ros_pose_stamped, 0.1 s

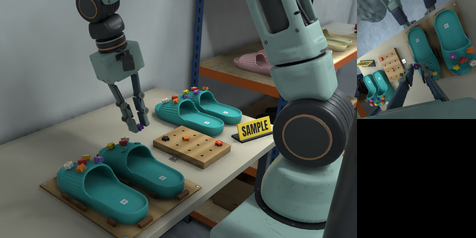R 443 -19 139, -17 -23 -96, 12 96 -25, 21. Base. Camera -152 570 535, 57 -71 -42, -77 -64 5
pose: {position: {x: 0.4427, y: -0.0189, z: 0.1388}, orientation: {x: -0.073, y: -0.987, z: 0.120, w: 0.079}}
gripper: {position: 0.0205}
base: {forward: 0.0000, left: 0.0000, turn_left: 0.000}

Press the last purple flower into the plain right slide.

pose: {position: {x: 0.4635, y: 0.0175, z: 0.1381}, orientation: {x: -0.033, y: -0.984, z: 0.144, w: 0.097}}
gripper: {position: 0.0000}
base: {forward: 0.0001, left: 0.0001, turn_left: 0.000}
